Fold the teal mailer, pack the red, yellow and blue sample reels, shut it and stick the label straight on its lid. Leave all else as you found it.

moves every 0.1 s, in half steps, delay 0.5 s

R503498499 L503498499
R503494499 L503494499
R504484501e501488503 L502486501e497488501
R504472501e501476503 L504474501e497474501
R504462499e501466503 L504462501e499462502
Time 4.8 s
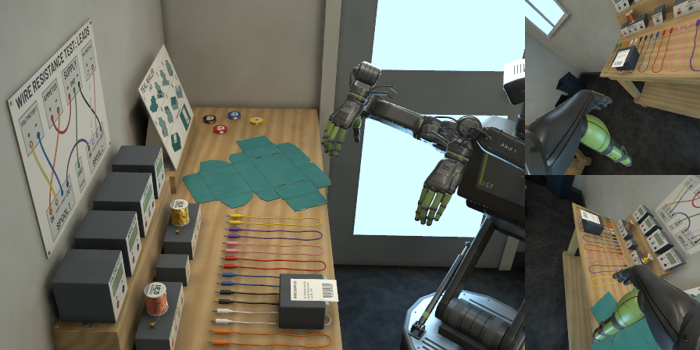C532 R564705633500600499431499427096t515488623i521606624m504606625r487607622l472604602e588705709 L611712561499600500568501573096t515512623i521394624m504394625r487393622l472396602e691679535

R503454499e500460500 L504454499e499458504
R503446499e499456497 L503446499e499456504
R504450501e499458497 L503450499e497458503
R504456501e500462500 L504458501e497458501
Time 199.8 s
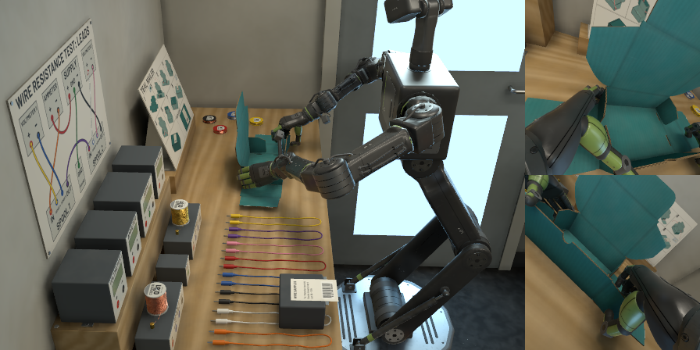C532 R519752720470595495406469485029t516517607i516577607m506544573r490540566l478539560e606705785 L501748668510555583598479502096t523535608i522373610m504372611r488378612l471382591e546691562

R457502495500470500500m500500504 Lt492494504
R464496487499468502500m500501500 Lt492492506i500504503m500502501
R476494483499466502500 Lt493489508i500506504m500503502
R481494481499466502500m500500498
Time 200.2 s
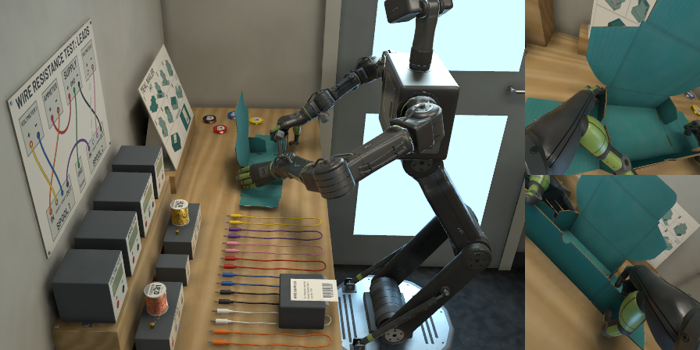C532 R517752721470595494407469481029t516517607i516577607m507543573r490540566l478539560e606704785 L501748668510556583598479502096t523536607i522373609m504372610r488378612l471382591e546691562

R484496479500466500500 Lt492493504i500504502m500502501
R487496476500466500500t500501499 Lt491495503i500502502
R491496478499466502500 Lt491496502i500501501m500501500
R494498476500466500500 Lt491497502m499500500
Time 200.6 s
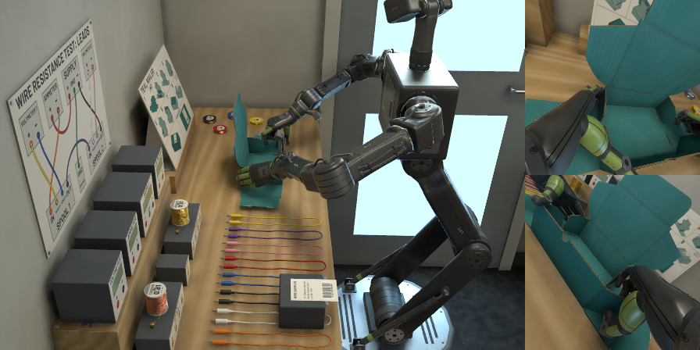C532 R509753719473595487413470460029t516516607i516577607m506543576r490540566l478539560e600702785 L500748668510556583598479503096t523536608i521373609m504372610r488378612l471382591e546691562

R496498475500466500500e467496490
R499498472500466500500e471506487 Lt491497501i500502501
R502498471498468499500e476516485
R504500470498470499500m499500500e476520483 Lm501500500
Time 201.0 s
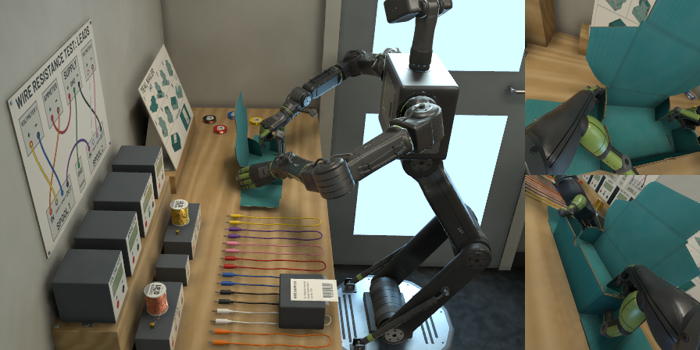C532 R506752714476595481427470439030t516516607i516577607m506543574r490540566l478539560e593697785 L500748667510556583598479503096t524535609i521373610m504373611r488378612l471382591e546691562

R506502470498470499500t500502499e476520483
R508504471498470499500 Lt492494505i500504503m500501501
R512506472500470500500 Lt492492506i500505503m500502501
R513504475500472500500t501501499
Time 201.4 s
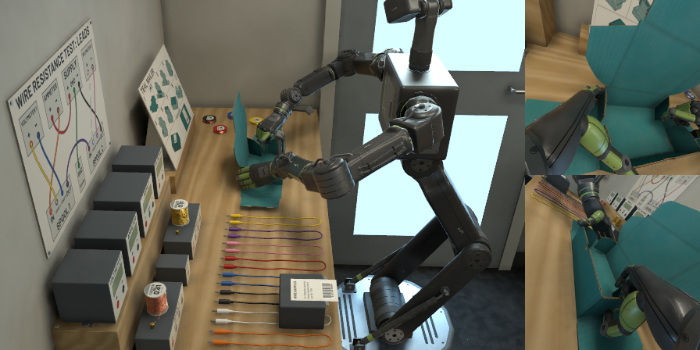C532 R505752709482595476444470423030t516516607i516577607m506544574r490540566l478539560e586696783 L500748667510556583598479503096t523536608i521372609m503372610r488378612l471382591e546691562

R515504476500472500500m501499500
R518506473500470500500m501500500 Lt491495503i500503502
R523508470500468500500 Lt491496502i499502501m500501500
R523504472500476500500t501499500
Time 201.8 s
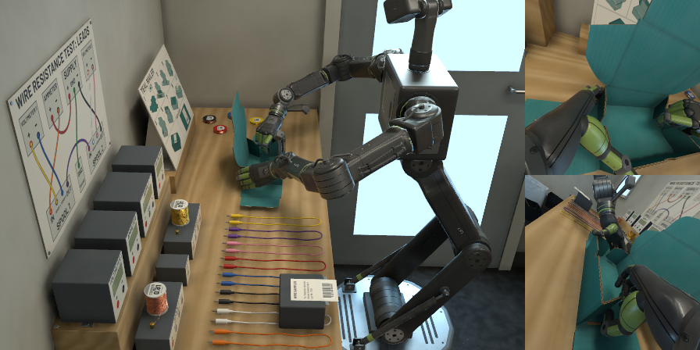C532 R506753703487595472463469413029t515517606i516577607m505544574r490540566l478539560e581700780 L500748668510556583598479503096t524536608i521372609m504372610r488378612l471382591e546691562

R523500478501486498500 Lt491497501i500501501
R520498486t500498500 Li500501501
R516498491
R510498495 Lt492493505i499504503
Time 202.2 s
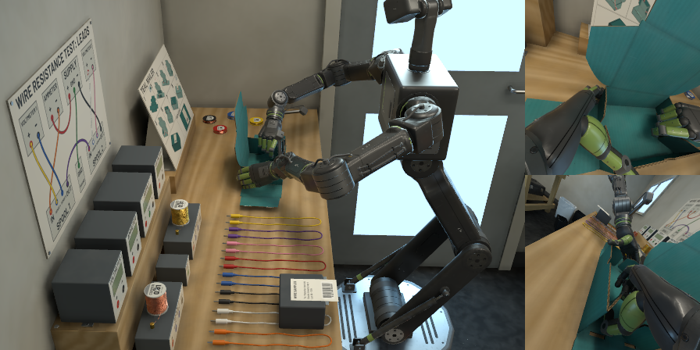C532 R510754698494595470483469406027t516518606i516577607m506543574r490540566l478539560e577704776 L501748668510555583598479502096t524535609i522373610m504372611r488378612l471382591e546691562

Lt492491506i499505503m500502501
Rt500499500 Lt492491506
Lt492492505
Rt500499500 Lt492494504i500503502
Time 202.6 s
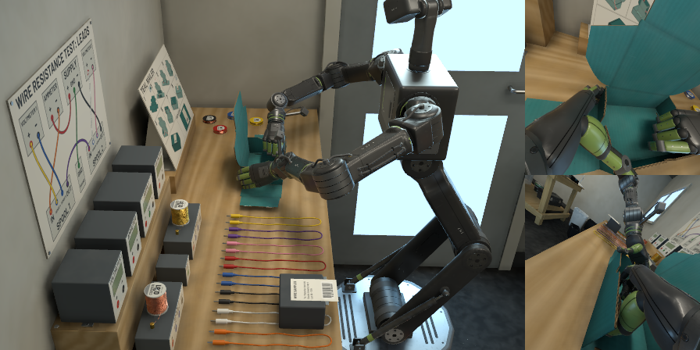C532 R514755694497595470492470405028t516517606i516577607m506544574r490540566l478539560e575705774 L501748668510556583598479502096t523537607i522372609m504372610r488378612l471382591e546691562

Lt492495503i500502501
R497494503 Lt492496502i500501501m500500501
R484476515499504502500
R470454530499508502500
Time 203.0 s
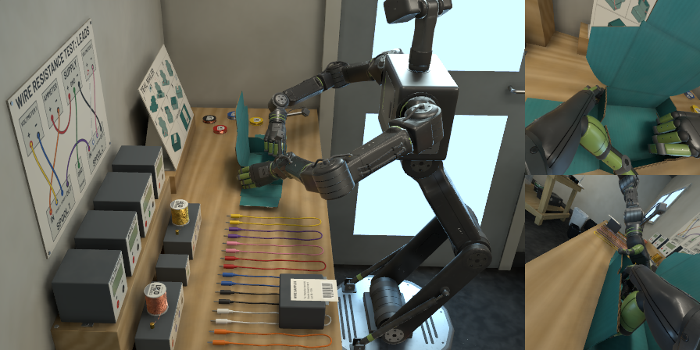C532 R515755693497595470492470405029t516517607i516577607m506544574r490540566l478539560e575705774 L501748668510555583598479502096t524535608i521374610m504373610r488378612l471382591e546691562

R471436547500510500500 Lt492495504i499503502m500501500
R479430558500510500500e509460522 Lt492494504m500502500
R487440566504506499500 Lt492494504
R491460571509500499500 Lt492495503
R494488576509496499500 Lt492495503m500501500
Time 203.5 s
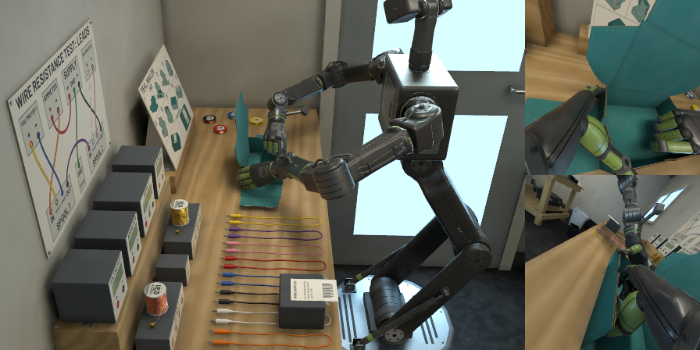C532 R513753695497595469491469405030t516516607i516577607m506544574r490540566l478539560e575705774 L501748668510556583598479502096t523536607i522373609m504372611r488378612l471382591e546691562

R495508579509494499500
R496518582510494497500t500501500
R496518582510494497500 Lm500501501
R497518580509494499500e496492501 Lt492493505
